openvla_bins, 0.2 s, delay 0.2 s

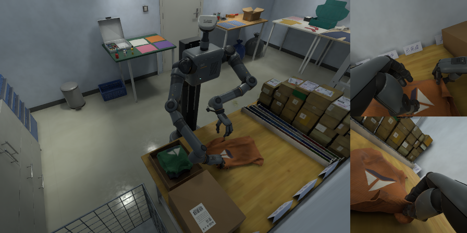R 301 324 1215, 43 64 63, 90 -35 -25, 0, tips 15 40 124, 24 52 126, 6 53 125, -13 48 121. L 319 114 1224, -11 91 40, -70 -36 62, 40, tips 17 -19 124, 26 -75 125, 6 -75 124, -15 -75 121. Base. Camera 1103, 0 -73 -68

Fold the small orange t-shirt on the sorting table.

128 128 128 128 128 128 0 128 128 128 128 128 128 128 128 128 128 128 128 155 124 115 136 139 135 105 128 128 128 128 128 128 128 128 128 128 128 128 128 128 128
